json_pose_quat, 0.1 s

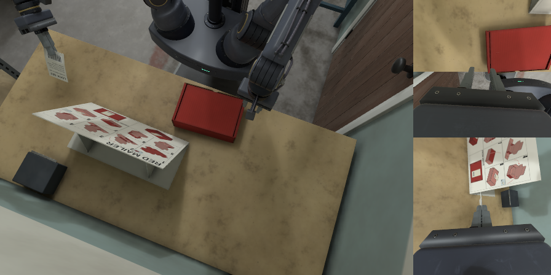R 449 -376 206, 49 54 -68, 79 6 62, 0. L 323 299 186, 0 0 -100, 0 -100 0, 36. Base. Camera 691 309 1049, -23 -11 -97, -44 90 1
{"right": {"position": [0.449, -0.376, 0.206], "rotation": [0.034, 0.557, 0.729, 0.396], "gripper": 0.000}, "left": {"position": [0.323, 0.299, 0.186], "rotation": [0.001, -1.000, -0.001, 0.000], "gripper": 0.036}, "base": [0.000, 0.000, 0.000]}

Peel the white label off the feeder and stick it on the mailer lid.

{"right": {"rotation": [0.035, 0.557, 0.729, 0.396], "gripper": 0.003}, "left": {"rotation": [0.001, -1.000, -0.001, -0.001]}, "base": [-0.023, 0.000, 0.000]}
